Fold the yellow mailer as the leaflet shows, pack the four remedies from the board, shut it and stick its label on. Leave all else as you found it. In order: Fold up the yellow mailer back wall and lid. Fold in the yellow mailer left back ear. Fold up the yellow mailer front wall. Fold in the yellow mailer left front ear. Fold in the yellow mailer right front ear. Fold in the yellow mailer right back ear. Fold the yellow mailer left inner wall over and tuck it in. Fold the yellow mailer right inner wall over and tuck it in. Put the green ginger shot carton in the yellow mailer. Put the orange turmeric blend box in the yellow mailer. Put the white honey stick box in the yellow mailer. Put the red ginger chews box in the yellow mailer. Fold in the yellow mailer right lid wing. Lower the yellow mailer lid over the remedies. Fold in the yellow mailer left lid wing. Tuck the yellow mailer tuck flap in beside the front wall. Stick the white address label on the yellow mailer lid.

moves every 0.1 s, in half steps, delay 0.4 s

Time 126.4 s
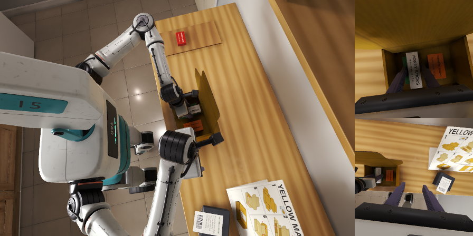C571 R502672272520598503514500401060e468633203 L494740340527596507526500403054e452663405

L484448557498476501500
L477480574497466502500
L476496583497462502500
L478498584497462502500
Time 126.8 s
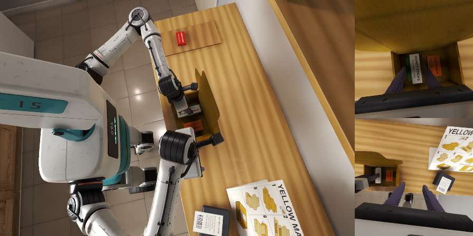C571 R502672272520598503514500401060e468633203 L494726342526596507529499404054e449658406

L476498586498462504500
L476498586498464504500e442506536
L480498587497464502500
L483498591497462502500
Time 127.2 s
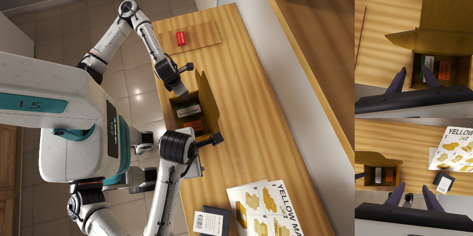C571 R502672272520598503514500401060e468633203 L489722358523597511552498414054e439656415

L484500595500462503500
L486502598500464503500
L491502601497464502500
L495502606497464502500
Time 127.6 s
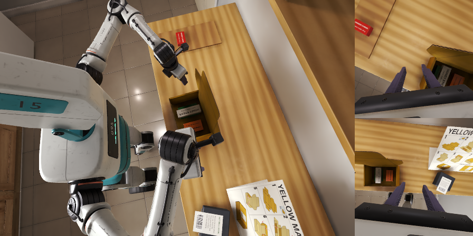C571 R502672272520598503514500401060e468633203 L485721378517598514574497432054e426659424

L501504607498464501500e466508509
L504506607500466503500e477504506
L505506609500468503500e487502503
L505506609498468501500
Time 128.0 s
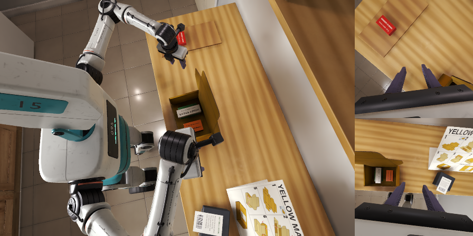C571 R502672272520598503514500401060e468633203 L482721400511598515590497456054e414663430

L506504607498466501500
L505506606498466501500
L508506606500468500500
L507510602501470502500
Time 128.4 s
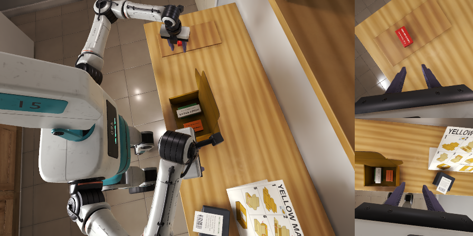C571 R502672272520598503514500401060e468633203 L483723423505599515598499480054e408665431

L505528577501476502500
L504544550500486500500
L503532526502494499500
L503512508502498499500
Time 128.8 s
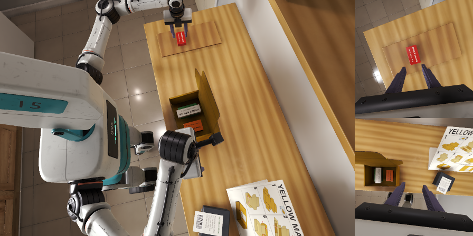C571 R502672272520598503514500401060e468633203 L484724447500599514600500506054e409665431

hold
hold
L499524498500502500516
L499548498
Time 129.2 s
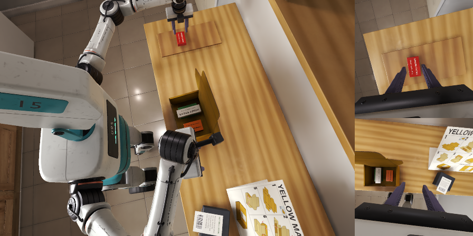C571 R502672272520598503514500401060e468633203 L485731457498599513599500515054e413667430

L499552498e500504500
L500544497e500502500
L502538499
L500534500
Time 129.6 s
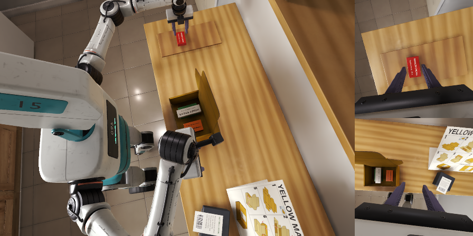C571 R502672272520598503514500401060e468633203 L485734457498599513599500515056e413668430

L500520500
hold
hold
hold
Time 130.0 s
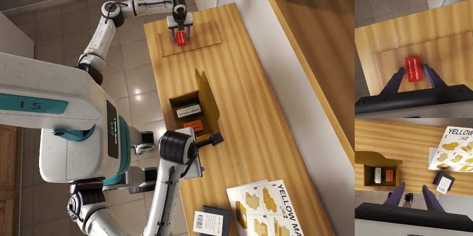C571 R502672272520598503514500401060e468634203 L485743456498599513599501515070e413669430

L500500500500500500497
hold
hold
hold
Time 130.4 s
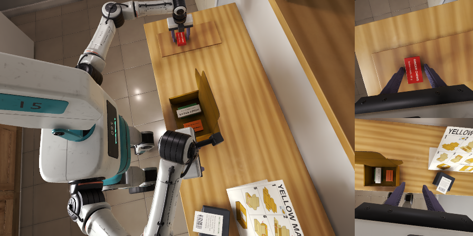C571 R502672272520598503514500401060e468634203 L484746456498599513599500515070e413670430

L500500500500500500497
hold
L500500500500500500497
hold
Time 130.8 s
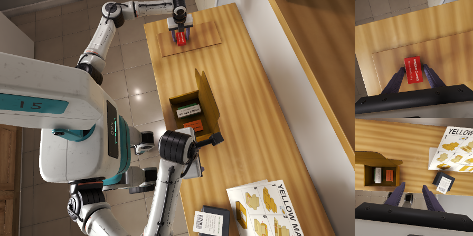C571 R502672272520598503514500401060e468634203 L484746456498599513599500515067e413670430

L500500500500500500497
hold
L500500500500500500497
hold
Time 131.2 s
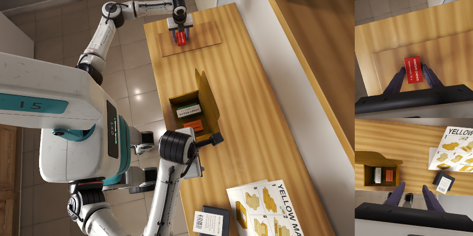C571 R502672272520598503514500401060e468634203 L484746456498599513599500515061e413670430

L500500500500500500497
hold
L500500500500500500497
hold
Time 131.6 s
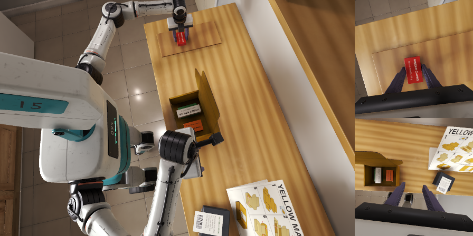C571 R502672272520598503514500401060e468634203 L484746456498599513599500515055e413670430

L500500500500500500497
hold
hold
hold
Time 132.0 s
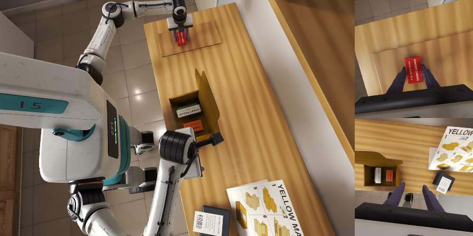C571 R502672272520598503514500401060e468634203 L484746456498599513599500515050e413670430

L500488500
L500468500
L499442493500502500500
L499420480500506500500
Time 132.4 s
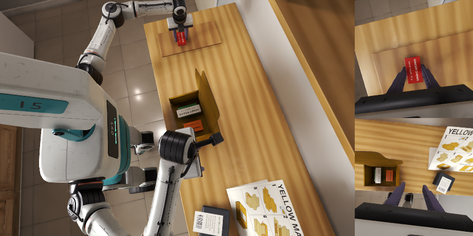C571 R502672272520598503514500401060e468634203 L484746456498599513599500515049e413670430

L497424454500512500500
L493450424500518500500
L491474405501524502500
L490484398501528502500
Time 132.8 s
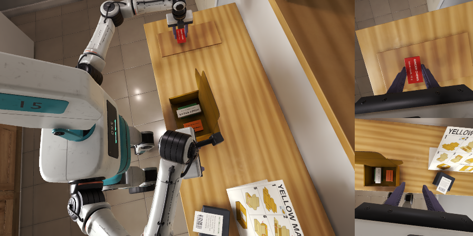C571 R502672272520598503514500401060e468634203 L484737455498599513599500514049e413668430

L490488395498528501500e493490501
L489490393498526501500
L489490393498526501500
L489492393498528501500
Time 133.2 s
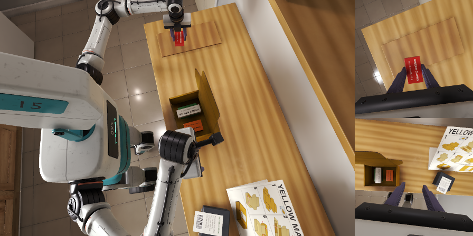C571 R502672272520598503514500401060e468634203 L483726438500599515600500498049e408667431

L491490392497528500500
L492490394498528501500
L492490394498528501500
L495492394498528501500e546478484
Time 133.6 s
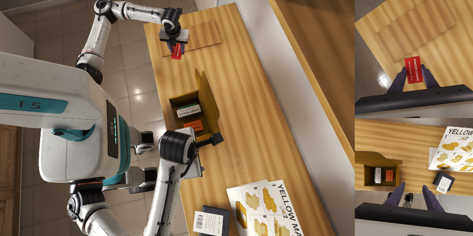C571 R502672272520598503514500401060e468633203 L481724415503599515598500478049e408665431

L502492393498530501500e557476478
L510494394498532501500e564478472
L516496395498532501500e571480464
L523496397497534500500e572478455
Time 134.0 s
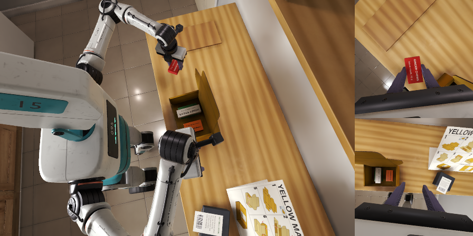C571 R502672272520598503514500401060e468633203 L479722395506599514592500460049e414663429

L529500398497536500500e573482450
L534502401500536500500e573486444
L538502403500536500500e571490438
L539504405497536500500e564494436
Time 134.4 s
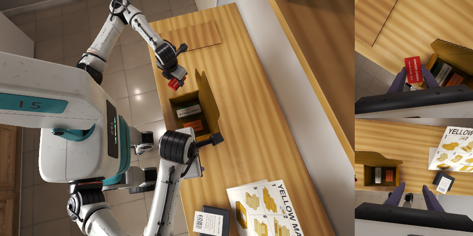C571 R502672272520598503514500401060e468633203 L481720369509599512578501437049e429658423

L540504406497536500500
L539504408499536498500
L537512409499534498500
L535524416499532498500
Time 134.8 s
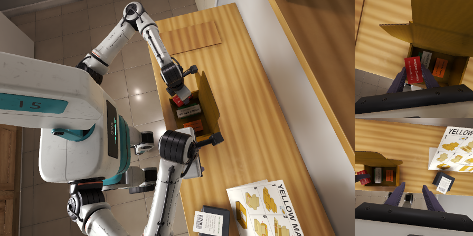C571 R502672272520598503514500401060e468633203 L489721347511599509557501418049e445654410

L525546439499524498500
L513568472499512498500e518530475
L503572495e508528494
L500558500
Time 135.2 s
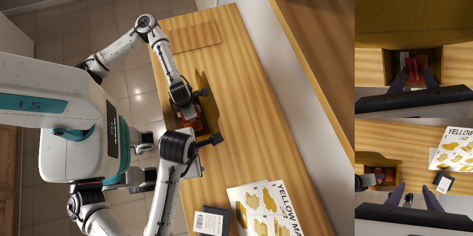C571 R502672272520598503514500401060e468633203 L497723327513599505534501406049e458655394

L498538501
L498526501
L500516503
hold
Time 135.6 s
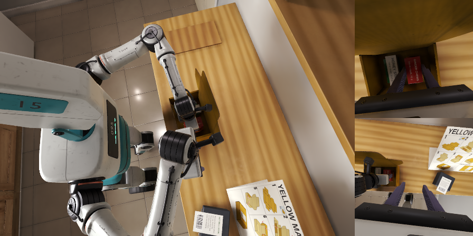C571 R502672272520598503514500401060e468633203 L500737321513599504526501403049e463661387

hold
hold
L502498499500500500515
hold
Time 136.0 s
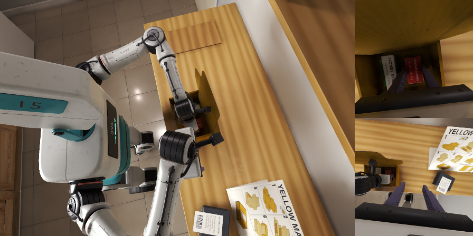C571 R502672272520598503514500401060e468633203 L499742321513599504526500403049e463664388

L499498498
L499498498
L499496498
L500490500
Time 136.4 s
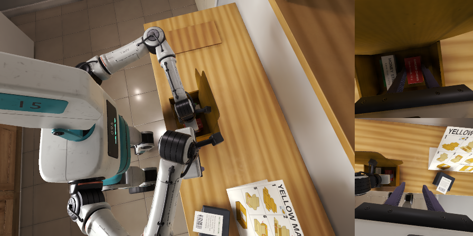C571 R502672272520598503514500401060e468633203 L500742321514599504526500403049e463664388

L500466500
L500440500
L499416506502502499500
L498402514
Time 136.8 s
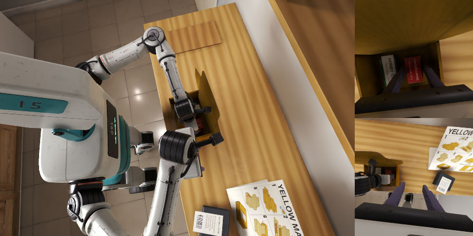C571 R502672272520598503514500401060e468633203 L499741321514599504526500403064e463664387

L497400528502502496500e475448523
L496404544501504492500e466450535
L496406552503506490500e461458541
L495408555503506490500e460464540
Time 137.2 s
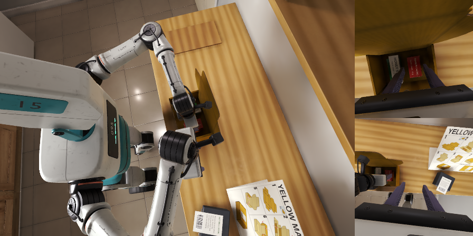C571 R502672272520598503514500401060e468633203 L499729321514599504525500403064e462658388

L497408554503506490500e457464536
L495408555503506490500
L495408555503506490500
L494410553503506490500
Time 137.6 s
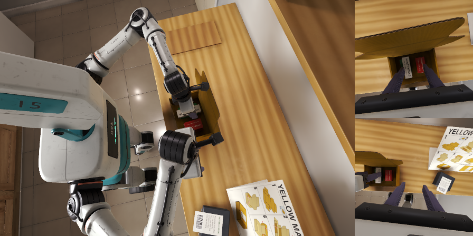C571 R502672272520598503514500401060e468633203 L499705331521598504522500402064e455648395

L497408554504504489500
L497414551504504492500
L497448531502504496500
hold
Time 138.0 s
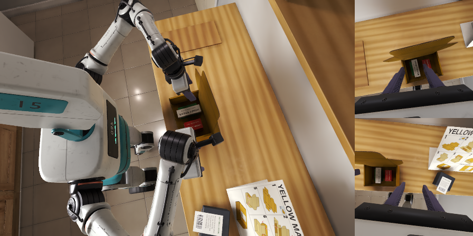C571 R502672272520598503514500401060e468633203 L498684343529596504517499401064e445641403

L501500502
hold
B499500501
B497500510
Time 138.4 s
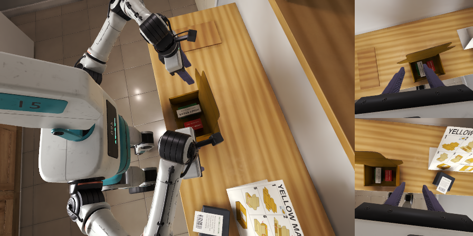C571 R502672272520598503514500401060e468633203 L497670351534594504513500401064e439638407

B494500522
B492500527
B494500518
hold
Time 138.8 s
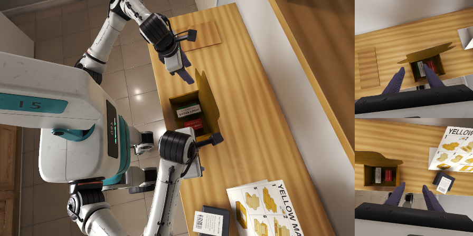C571 R502672272520598503514500401060e468633203 L496670352534594505514500401064e439638407

hold
hold
hold
R500502500500498500496 L498506501500500500476
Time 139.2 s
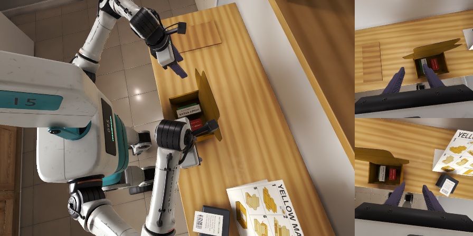C571 R500672279520598504520500402060e471633208 L489670358534594507520500402064e429638410

R511512501505486496500 L494540499499498506500
R521522504509472495500 L492576499497498512500
R525526503511466494500 L489590499496498514500
R527526504511466494500 L487592500496496514500
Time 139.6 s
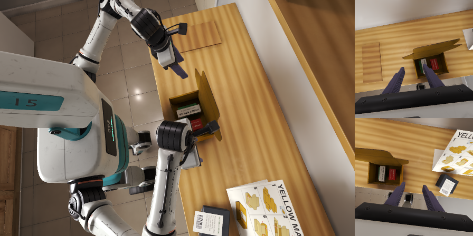C571 R501672279520598504520500402060e471633208 L490670358533594507520500402064e429638410

R524526504511466494500 L486592498497496515500e504532512
R524524504512468493500 L488592497497498515500
R524526504512468493500 L489590499496498514500
R524526504511466494500 L487592500496498514500
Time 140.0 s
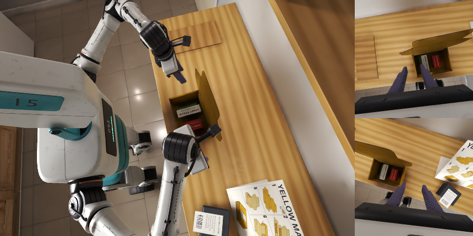C571 R505676279522597513537504407056e472639203 L489683358527596506521500402045e430644412

R524524504511466494500 L487592500496498514500
R524524504511466494500 L489584499497496512500
R522526503511466494500e496528483 L492550499499498508500
R521526504512468493500 L497516500
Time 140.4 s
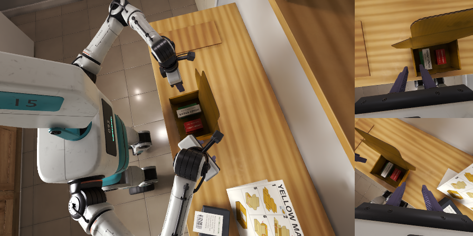C571 R510682280521594527559509420056e472647196 L486704357516599504524500403040e432652414

R521524504511468491500 L500500500
R521524504509466493500
R522526503511466494500
R522526503511466494500
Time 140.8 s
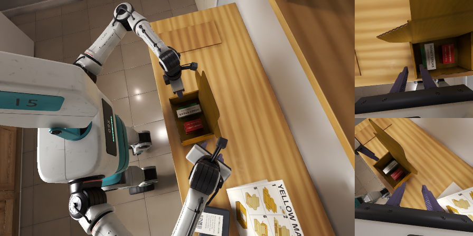C571 R516688281516590541580512442056e472654192 L483721357507600502525500403040e433660415

R521526501512466493500
R520526502512466493500
R520526502511468494500
R520524502509468493500
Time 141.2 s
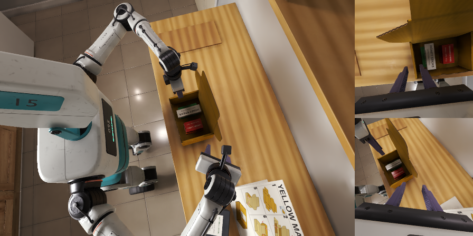C571 R520694282508585551593512465056e472661191 L483721357507600502525500403040e433660415

R521526504509466493500e513516520
R524528504511466494500e520514528 Le498496501
R530528509511466494500
R538534516509468493500
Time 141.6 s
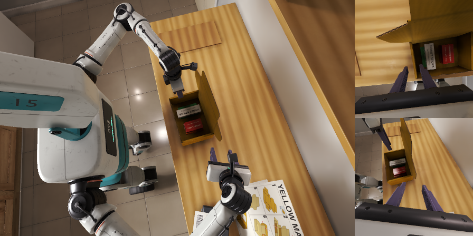C571 R525699282498580559599509491056e474667192 L483721357507600502525500403040e433660415

R553540532508478494500
R565536543505488496500
R543524532
hold
